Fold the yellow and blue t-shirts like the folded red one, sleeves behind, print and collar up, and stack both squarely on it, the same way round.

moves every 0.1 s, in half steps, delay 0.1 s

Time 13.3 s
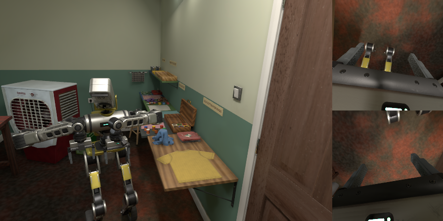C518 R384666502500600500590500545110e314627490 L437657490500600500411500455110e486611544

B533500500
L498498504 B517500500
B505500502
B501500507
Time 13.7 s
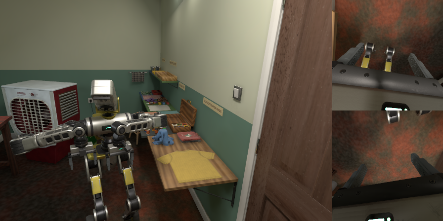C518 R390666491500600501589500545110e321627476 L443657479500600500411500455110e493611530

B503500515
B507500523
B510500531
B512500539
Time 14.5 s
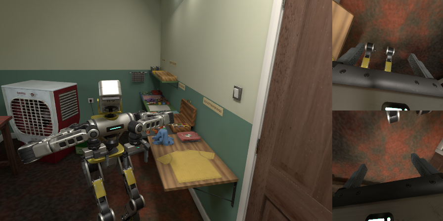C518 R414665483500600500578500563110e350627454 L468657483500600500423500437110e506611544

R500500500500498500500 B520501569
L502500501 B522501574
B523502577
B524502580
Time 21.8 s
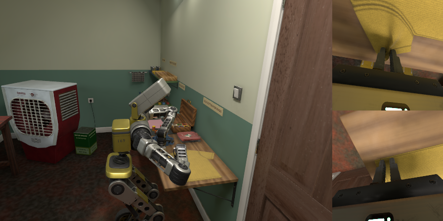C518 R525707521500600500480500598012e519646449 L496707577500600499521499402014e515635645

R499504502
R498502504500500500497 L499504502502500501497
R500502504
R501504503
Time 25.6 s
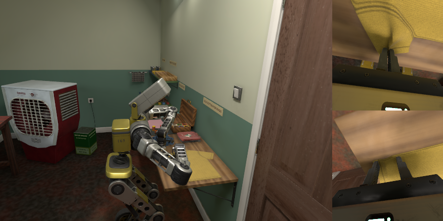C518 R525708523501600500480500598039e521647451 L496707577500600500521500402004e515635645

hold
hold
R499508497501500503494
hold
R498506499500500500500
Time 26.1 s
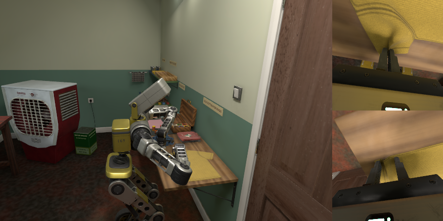C518 R524708523501600500480500598033e521647451 L496707577500600500521500402005e515635645

hold
R498508499499500502495
hold
hold
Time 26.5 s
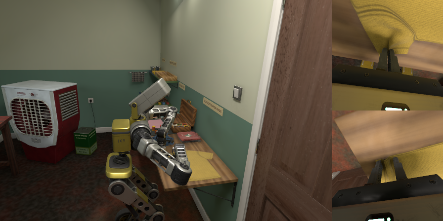C518 R524708523501600500480500598029e521647451 L496707577500600500521500402005e515635645

hold
R500506500500500500494
hold
hold
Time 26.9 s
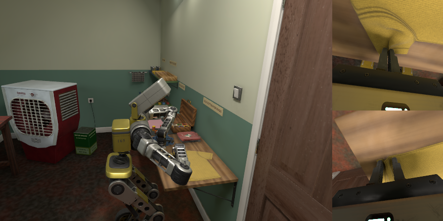C518 R524708523501600500480500598023e521647451 L496707577500600500521500402005e515635645

hold
R499508497499500502495
hold
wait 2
R500506500501500503494
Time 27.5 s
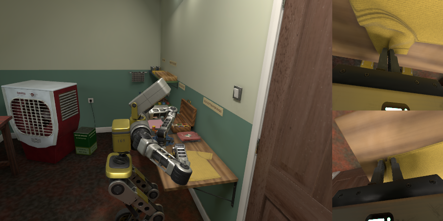C518 R524708523501600500479500598019e521647451 L496707577500600500521500402005e515635645

hold
R499508497500500500500
hold
R499506497500500500496
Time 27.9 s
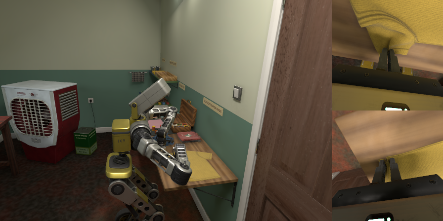C518 R524708523501600500479500598013e521647451 L496707577500600500521500402005e515635645

hold
R500508500
R500508500499502502500
R500508500499502502497
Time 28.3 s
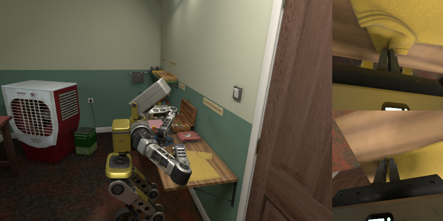C518 R524708523501600500479500598009e521647451 L496707577500600500521500402005e515635645

hold
R500506500500500500503
hold
R498508499499500502495
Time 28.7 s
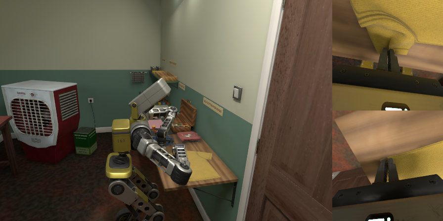C518 R525708523501600500480500598006e521647451 L496707577500600500521500402005e515635645

hold
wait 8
R501504498 L502500501
R501502498501500503500 L504494502
R503496499500500504500 L507484504
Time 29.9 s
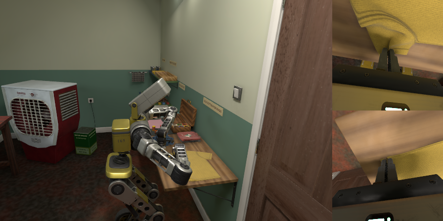C518 R524707523501600500480501598003e521647451 L496707577500600500521500402004e515635645

R506490501499500506500 L510476503
R507486504499500506500 L516470504
R510486503499500506500 L520466506
R512484504498500508500 L521466507
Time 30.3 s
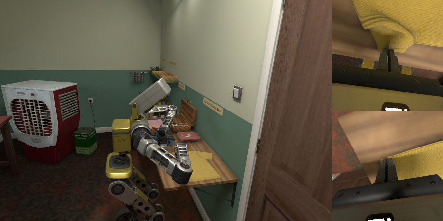C518 R526705524496600499479500598003e522646452 L499702578500600500521500402004e514630647

R512484504498500508500 L523468507
R512486504499500506500 L526468507
R512488502498500508500 L526470507
R514488503496500512500 L529470508500500504500
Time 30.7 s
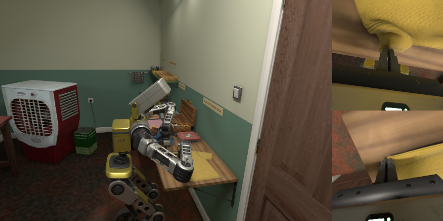C518 R528702524491600499480500598003e523645453 L503695579500600500521500402004e512627650

R515488506497500514500 L532468508499500506500
R516488504497500514500 L536466509498500508500
R518488505497500514500 L537466510498500508500
R520488506496500516500 L539470511498500508500
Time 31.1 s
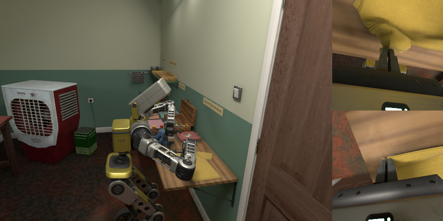C518 R531700525481598497480500598003e526644456 L510688581496600499521500402004e510623653

R520490506496500516500 L541474512498500508500
R521492504496500516500 L541480512499500506500
R518494505497500514500 L539488511499500506500
R516498504497500514500 L537498510500500509500
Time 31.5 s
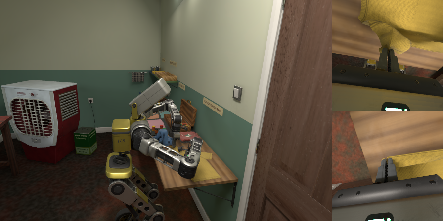C518 R536697526468595494480500598003e530644462 L520682584489599498520500402005e508622655

R516502504497500514500 L537506510500500509500
R516504504497500514500 L537514510498500508500e504508497
R514506503497500514500 L536520509498500508500
R514508503497500514500 L536524509498500508500
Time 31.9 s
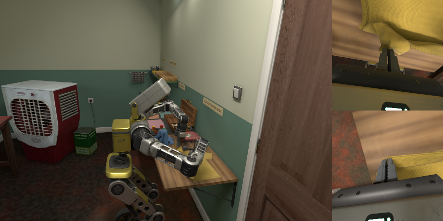C518 R539697527458590492480499598003e533645466 L528684586483598496520500402005e509625654

R514510503497500514500 L536526509499500506500
R512510504497500514500e514500525 L534528509499500506500
R512510502495500513500e514496525 L531528509498500508500
R512508502495498513500e512496524 L529528508498500508500
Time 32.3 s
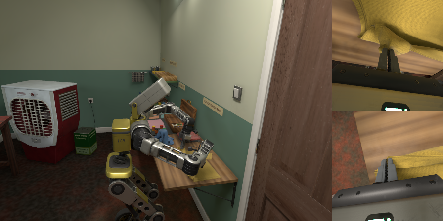C518 R542699528448585490480499598003e536646472 L535689588477597495520500402005e511629652

R510508503497500514500e513498527 L528526508499500506500
R510510503497500514500e510498523 L525528508498500508500
R510510503498500512500e511500526 L523530507498500508500
R508510502498500512500e510502525 L523530507500500509500
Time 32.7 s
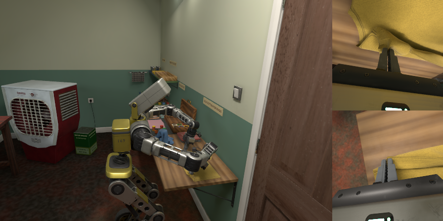C518 R544701529440579488480499598003e537645476 L540694589471596494520500402005e513632650

R508512502496500512500e510500528 L522530505501500507500
R506514501496500512500e510500528 L518530505499500506500
R506510501497500510500e507498522 L513526505497500505500
R504506500499500506500e507496517 L510518503498498504500
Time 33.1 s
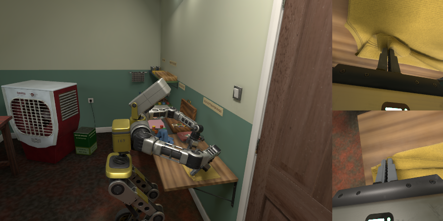C518 R546703529432572487480499598003e540645482 L545702591465593493520500402005e515638645

R503506499500498504500e503496511 L508514502501498503500
hold
hold
R501504498498500499500
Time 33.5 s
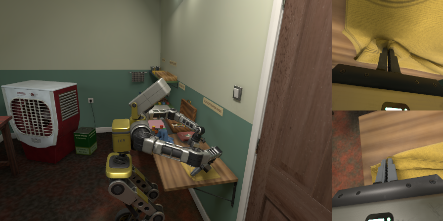C518 R546704529430570486479499598003e540645484 L546704591463593492521500402005e515639644

hold
hold
R500500500 L497494501499500502500
R498496499 L491486500
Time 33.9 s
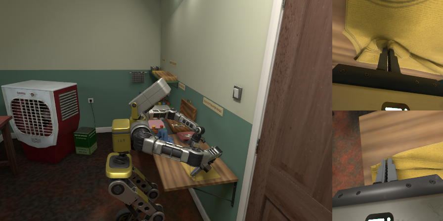C518 R546704529430570486479500598003e540645484 L546704591463593492521500402005e515639644

R498490499 L486474497500500504500
R497484496e501484494 L482464495498500508500
R495478497e503474495 L478458495497500510500
R495476497e500474491 L472454497499500511500
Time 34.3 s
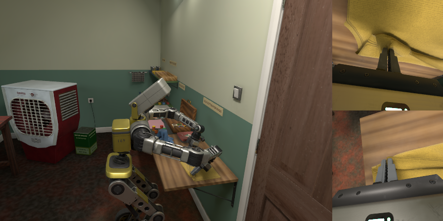C518 R546701529430570486479500598003e541641483 L543698590459591491520500402005e515636646

R493476496 L471454496499500511500
R493476496498500499500 L470456493498500512500
R490478497 L470458493496500512500
R490480497e499478493 L470460493497500510500
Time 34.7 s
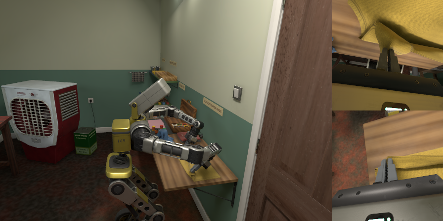C518 R545697528431571485479500598003e540639481 L537689589453588490520500402005e514633647

R490480497e499474493 L470462493499500511500
R489480494e498478490 L468462492499500511500
R488482494e496484487 L466462491497500510500e497488505
R485480494 L466462491497500510500e497484505
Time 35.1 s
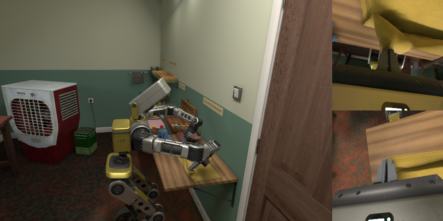C518 R542692528431571485479501598003e540634479 L531681588447584489521500402005e513631649

R485484494 L468468492499500511500e495488504
R485490494 L468478492500500509500e497494505
R483496494 L472488492499500506500e497502505
R483502494 L476498494498500504500e497502505
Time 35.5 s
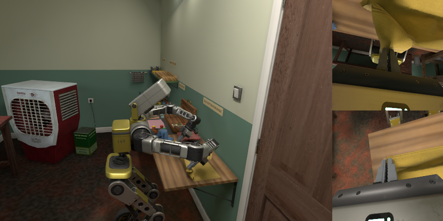C518 R539689526431571485479501598003e539632476 L524674586441580488520500402005e512629650

R481518493 L478514495e498510504
R483522494 L480518494e498508504
R483526494 L481524497e497510505
R487526495 L489526499
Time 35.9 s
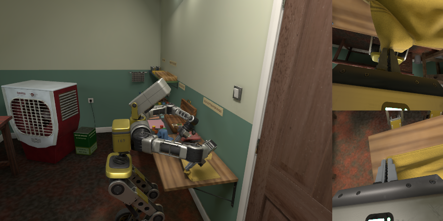C518 R535692525431571485479501598003e538633473 L518676584440579487520500402005e511631652

R495522497 L497528501
R500518500 L506528501
R506514501 L518530505
R508512502 L528532508
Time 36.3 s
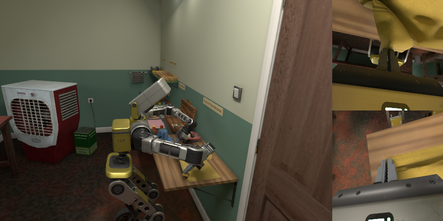C518 R534696525431571485479500598003e538635473 L518681584440579487520500402005e511633652

R511512501 L533534510
R511512501 L536534509
R511510501 L534534509
R510510503 L531532509
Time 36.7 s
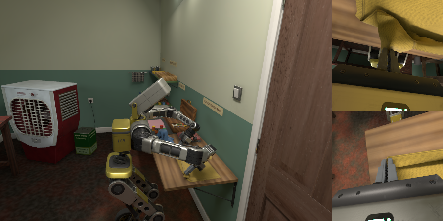C518 R536699525431571485480501598003e538636475 L524689586440579487520500402005e513637649

R510512503 L529532508
R508512502 L529530508
R508510502 L529530508
R510510503 L528528508
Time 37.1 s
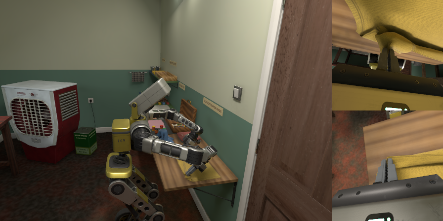C518 R538701526431571485480501598003e539638477 L531696588440579487520500402005e514640646

R509510500 L525526508
R506508501 L521522507
R506504501 L517516506
R504504500 L512512504
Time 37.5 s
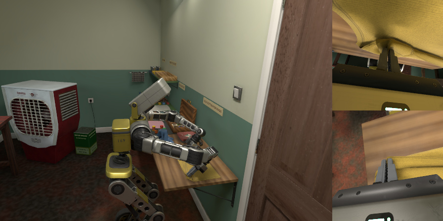C518 R540703526431571485480500598003e539639479 L537701589440579487520500402005e516643641

hold
L502502501
R500500500
hold
hold
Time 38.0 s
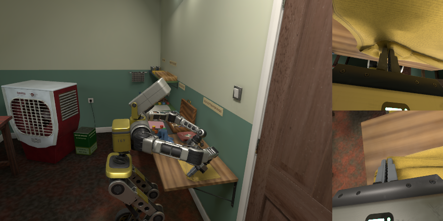C518 R540704526431571485480500598003e540639479 L538703590440579487520500402005e516644641

R500500500500500500509 L499500502500500500497
hold
R500500500500500500515 L502500501500500500506
R501500498500500500505 L502502501
